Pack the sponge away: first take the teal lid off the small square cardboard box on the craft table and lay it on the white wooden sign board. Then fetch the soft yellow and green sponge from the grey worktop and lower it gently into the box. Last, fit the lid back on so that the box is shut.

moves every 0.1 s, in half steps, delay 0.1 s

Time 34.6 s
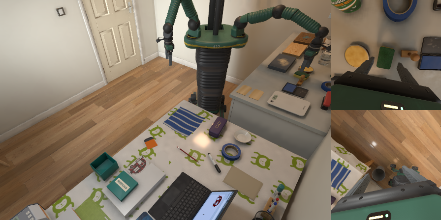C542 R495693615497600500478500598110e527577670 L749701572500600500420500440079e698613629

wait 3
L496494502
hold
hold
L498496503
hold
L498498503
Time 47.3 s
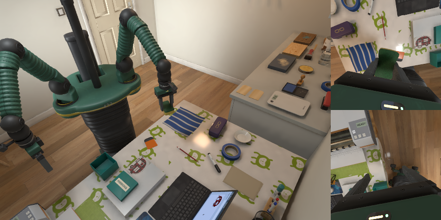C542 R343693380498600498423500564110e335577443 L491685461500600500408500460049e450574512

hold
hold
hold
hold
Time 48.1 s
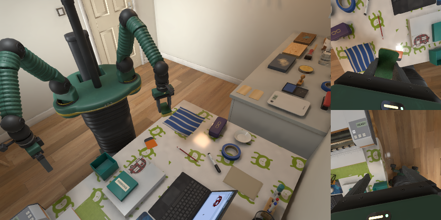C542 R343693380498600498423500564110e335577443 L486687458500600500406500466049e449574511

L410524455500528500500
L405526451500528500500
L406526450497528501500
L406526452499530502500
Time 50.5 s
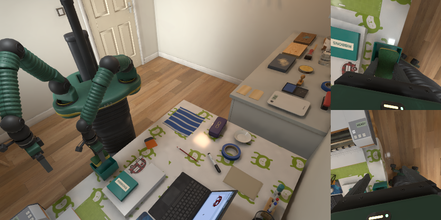C542 R343694380498600498423500564110e335577443 L394728409500600500424500565049e427610460

hold
hold
hold
L501498503
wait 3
L502518501
L502538501
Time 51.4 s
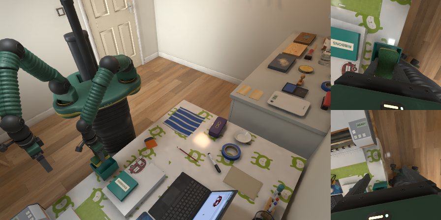C542 R343693380498600498423500564110e335577443 L394729409500600500423500564049e427610460

L502550501
L502552501e501542481
L503554502e503544482
L502554504e504546483
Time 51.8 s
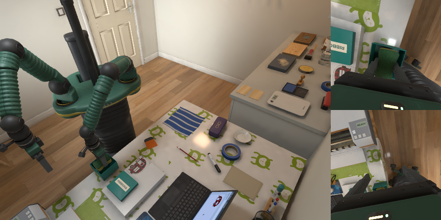C542 R343693380498600498423500564110e335577443 L394740409500600501424499564049e427617457

L501550503e506546485
L499544502e511544488
L499534502
L501522503498500499518
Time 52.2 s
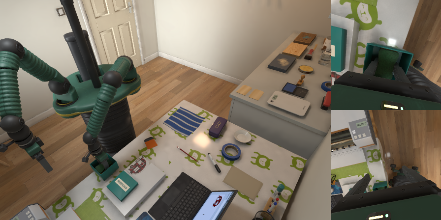C542 R343693380498600498423500564110e335577443 L394750409500600501423500564049e428627453

L501508503
hold
hold
hold
L502498501
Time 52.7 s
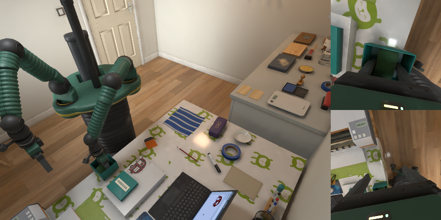C542 R343693380498600498423500564110e335577443 L394753409500600500423500564067e427629453

hold
hold
hold
R518500498 L501476503
R542506492 L501454503
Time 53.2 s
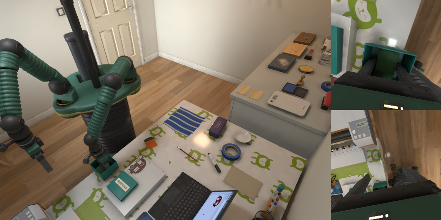C542 R343693380498600498423500564110e335577443 L395754409500600500423500564067e427629453

R563510486 L501430503
R579514481 L503416502
R589518474 L513412499
R592526469 L528420495502500501504
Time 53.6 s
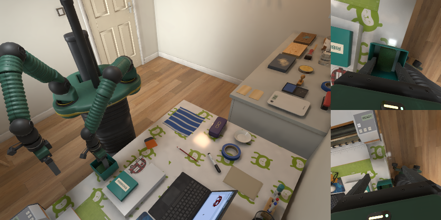C542 R355696377498600498423499564110e339580438 L395741409500600499424501564067e429619456

R595534468 L545434487
R595542468 L561454482503500499514
R594550473 L576476475
R592556479 L584494473501500498510
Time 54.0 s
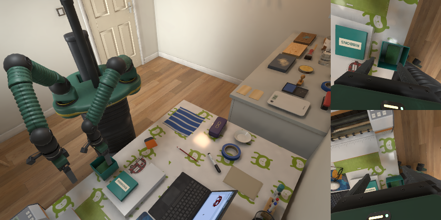C542 R372702370498600499423499564110e347588426 L402728406500600500424500564077e436612460

R592556483 L589504474501500498500e547526499
R592556483 L590508472501500498510
R590556482 L590506472501500498500
R587556483 L586506474501500498506
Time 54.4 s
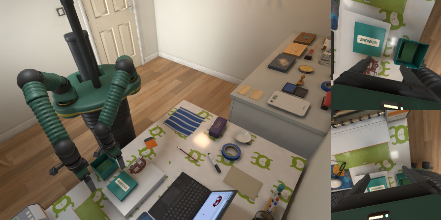C542 R394716365498600499423499564110e359601417 L422727399501600501424500565102e446616460

R573546485 L572504480501500498500
R556534490 L557502484
R536520493 L536500491
R521510498497502501500 L519498496
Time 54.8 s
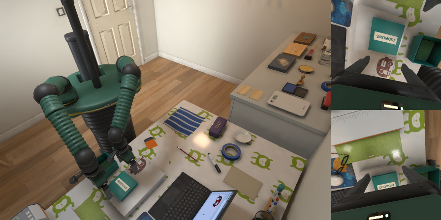C542 R410727361498600499423499564110e370615413 L438729394501600503424499565108e451622459

R512504501 L508496498499500497500
R504500501498500499500 L506496499
R502498501 L502498501
hold
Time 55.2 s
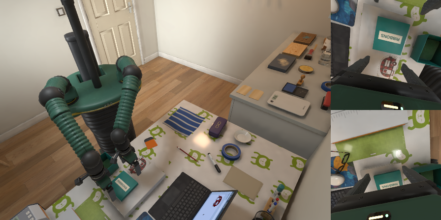C542 R414729361497600498424499565110e373618413 L441729393502600503424500565108e452623459

hold
hold
hold
R501518503500500500494 L500518500500500500496
R502540504500500500485 L500540500500500500487
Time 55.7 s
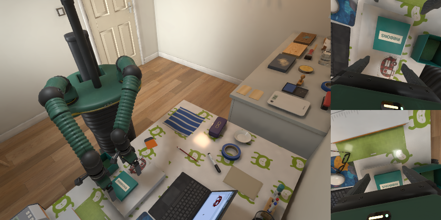C542 R414729360498600498424500565110e373618413 L441729393502600503424500565108e452623459

R504558505 L498560499
R504564505 L498564496
R506554509 L495554494
R508536510 L493536495
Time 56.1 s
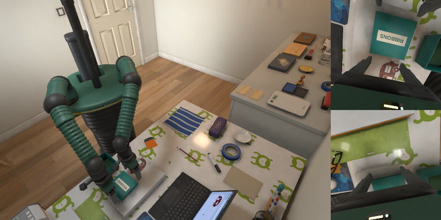C542 R414743361497600498424499565095e375626411 L440743392502600503424500565095e450632456

R504514508 L494516498
R501500506 L497502501
hold
R501496503
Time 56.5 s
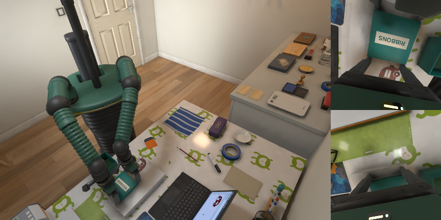C542 R415746362498600498424500565095e376629410 L439746391502600503424500565095e448636455

hold
R502498504 L497496501
R504496508 L496496499
R504496508 L494496498
R506496509 L495496497
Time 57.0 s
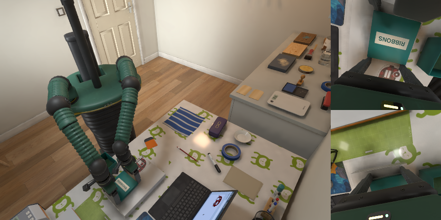C542 R416746362498600497424500565095e376629411 L439746390503600503424500565095e448637455

hold
hold
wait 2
R504490508 L496490499
R504484508 L497482498
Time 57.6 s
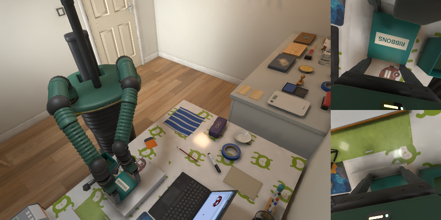C542 R416746362497600497424500565095e377629411 L439746390503600503424500565095e448637454

R504472508 L497470498
R506462509 L496462499
R505456511 L496456499
R506454509 L496454499
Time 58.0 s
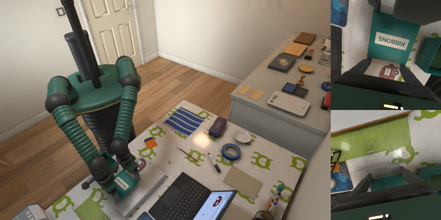C542 R416741362497600497424500565095e376625411 L439742390503600503424500565095e448634455

R504462508 L496460499
R504472508 L494470498
R504484508 L495482497
hold
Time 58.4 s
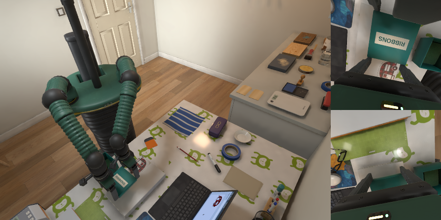C542 R416734362497600497424500565095e375620413 L439734390503600503424500565095e448628456

hold
hold
R497486518 L488484506
R490474525 L481472514
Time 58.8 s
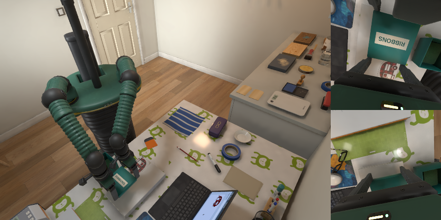C542 R416734362497600497424500565095e375620413 L439734390503600504424500565095e448628456

R478462536 L469462524
R467460545 L460458533
R459464552 L452462542
R456474557 L447472546
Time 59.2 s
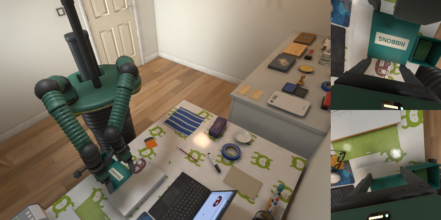C542 R410727368498600496424501565095e371610416 L433727396503600503424500565095e448619459

R452484559 L443482548
R451490561 L441488550
R451494561 L441492550
R451494561 L441492550
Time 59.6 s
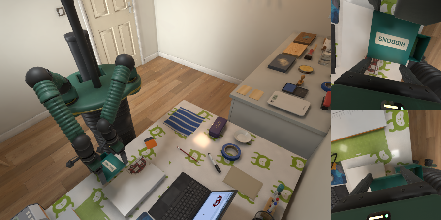C542 R399724379498600496424501565095e365599421 L422724407503600503424500564095e445610463

R451494561 L441492550
R452494559 L444492549e482478509
R458494554 L452492542
R467494545 L460494533
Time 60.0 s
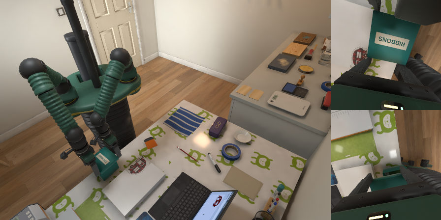C542 R388723390498600496424501564095e360591426 L411724418503600503423500564095e440603465

R477496533 L470494523
R487498523 L479494512
R494498515 L487496505
R498498513 L492496502
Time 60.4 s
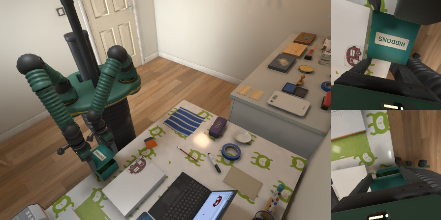C542 R383723395498600496424501564095e358588429 L407723422503600504424500564095e437601466

hold
hold
hold
R503506509500500500500 L495506497494500501500
R503516509497500501500 L494520498493500500500
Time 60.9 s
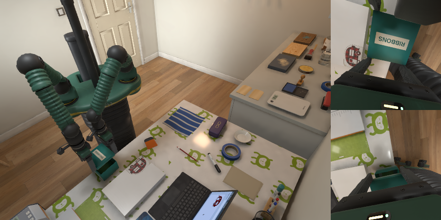C542 R383723395498600497424501565095e358588429 L406723423503600504424499565095e437601466

R503526509494500498500 L496532499488500499500
R503532509492500497500 L494538498488500499500
R503534509494500498500 L494536498490500500500
R503530509 L494532498493500500500
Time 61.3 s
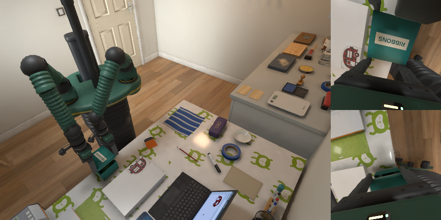C542 R383729396499600492424504565095e362590428 L406730423503600499424503564095e434602465

R504524508499500502500 L497524498
R503518507 L495516497
R504510505500500500500 L496508492
R504502501 L497500491
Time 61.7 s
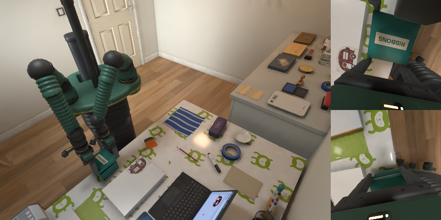C542 R383735396499599490424505564095e367594427 L406737423503600497423504564095e432605463

R504502501504500501500 L497496491499500502500
R502506504509500501500 L495496494504500501500
R504510505512500501500 L495500497507500500500
R504512505512500501500 L496502495506500502500
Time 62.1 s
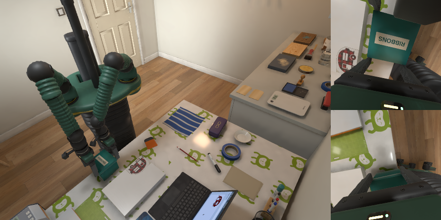C542 R383736395498600492423504564095e366595424 L406737423504600499423503564095e433607462

R504514508 L495506497503500502500
R503514509506500499500 L496508499
R505510511 L496508499499500502500
R503508509 L496506499
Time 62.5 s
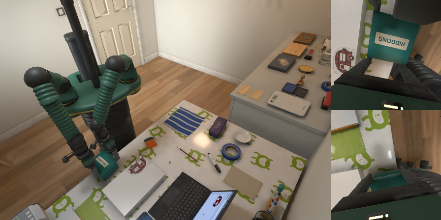C542 R383739395498600498423500564095e364599420 L406739422503600504423500564095e434611460

R503506509500500500500 L497504498
R504504508 L497502498
hold
hold
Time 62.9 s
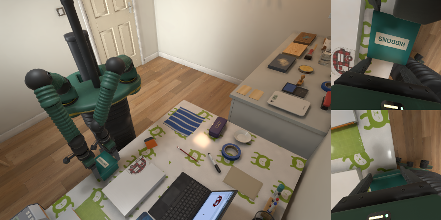C542 R383741395498600498424500564095e365600420 L406741423503600504423500564095e434612459

hold
R497488501 L499486504
R492474494 L505472511
R490450490 L511450515
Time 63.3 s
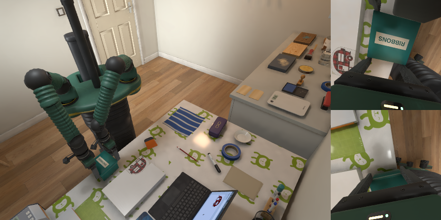C542 R383741395498600498423500564095e364600420 L406740423503600503423500564095e434611460

R490430490500500500508 L513430516500500500508
R486418485 L515420520
R483418483500500500513 L517420524500500500510
R483432483 L517432524
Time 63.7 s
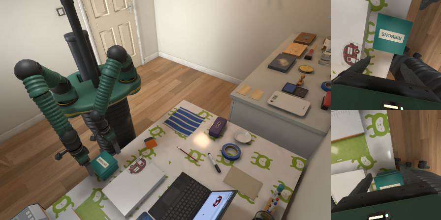C542 R379726391498600498423500564095e356592424 L409725426503600503423500564108e437601466

R487448486500500500515 L514448519e520472531
R492466490 L511466512
R496478495 L507480507
R497488498 L504488505
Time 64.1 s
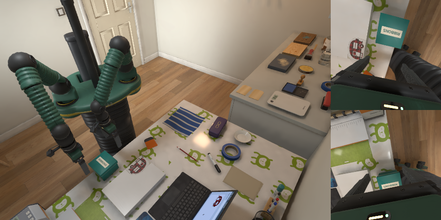C542 R377716388498600498423500564110e350586429 L412716430503600503423500564108e441593474

R500492500 L502492504
hold
R501496503 L501496503
hold
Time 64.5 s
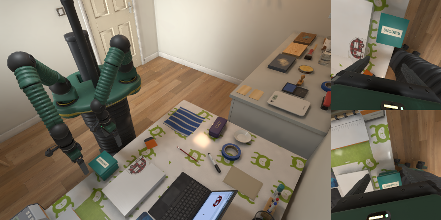C542 R377715388498600498423500564110e349586430 L412715430503600503423500564108e441592475

hold
hold
hold
L501498503
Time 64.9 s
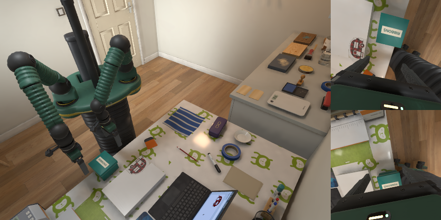C542 R377715388498600498423500564110e349586430 L412715430503600503423500564108e441592475

hold
hold
hold
hold
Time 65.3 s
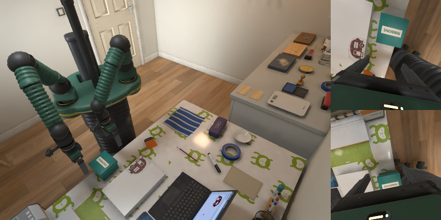C542 R377715388498600498423500564110e349586430 L412715430503600503423500564108e441592475

done
